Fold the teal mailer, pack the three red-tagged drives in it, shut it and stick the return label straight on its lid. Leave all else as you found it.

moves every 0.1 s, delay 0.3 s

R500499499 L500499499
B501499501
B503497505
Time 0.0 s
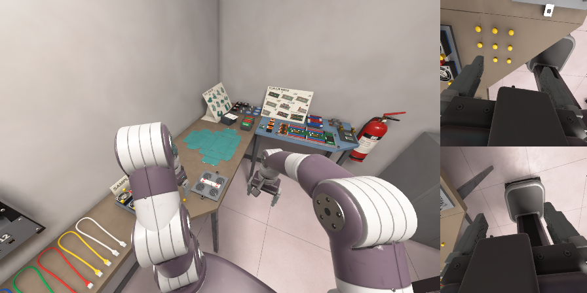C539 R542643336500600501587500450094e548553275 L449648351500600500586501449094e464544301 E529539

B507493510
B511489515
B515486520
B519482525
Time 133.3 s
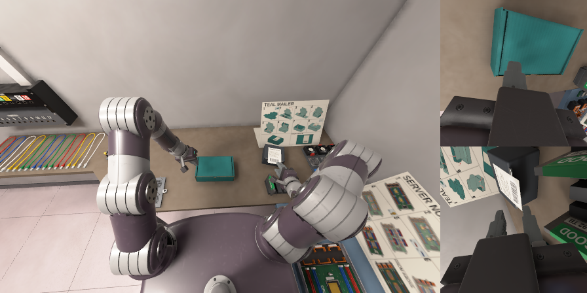C552 R577673348496545589490589455030e578578295 L466669353534593516594466499000e447555311 E495552

hold
R504505503
R507511507
R505513509
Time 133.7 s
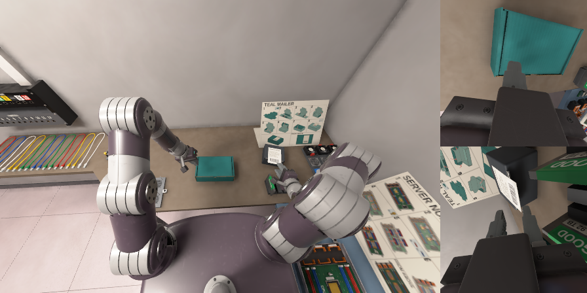C552 R577673348496544590488589456030e579580295 L467669353534593516594466499000e447555311 E495552

R501513509
R499510510
R498507512
R499503515
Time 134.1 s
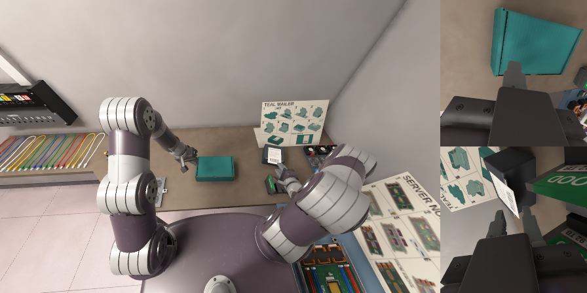C552 R579677351496544590488589456030e581584297 L466669353534593516594466499000e447555311 E495552

R499500516
R498498513
R498496510500500500482
R499494505
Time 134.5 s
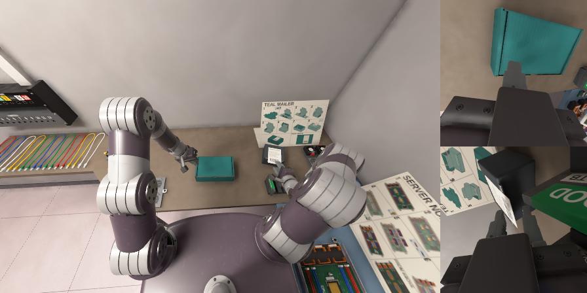C552 R579681358496544590488589456030e579587303 L466669353534593516594466499000e447555311 E495552

R500494501
R500496499
hold
hold
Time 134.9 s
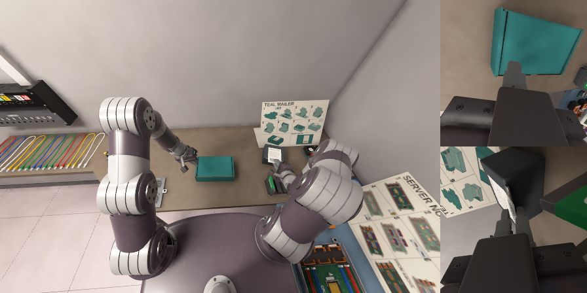C552 R578680362496544590488589456012e577586304 L466669353534593516594466499000e447555310 E495552

R499499499500500500488
hold
hold
hold
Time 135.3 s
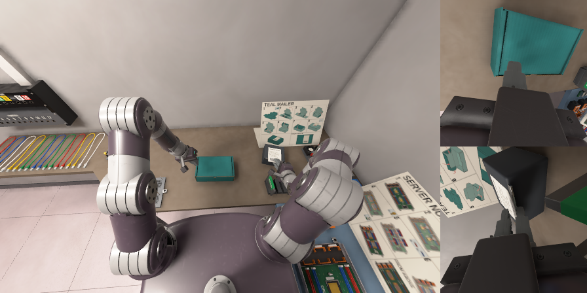C552 R579679362496544590488589456012e577586304 L466669353534593516594466499000e447555311 E495552

hold
hold
R499497498
R499490498498500500500
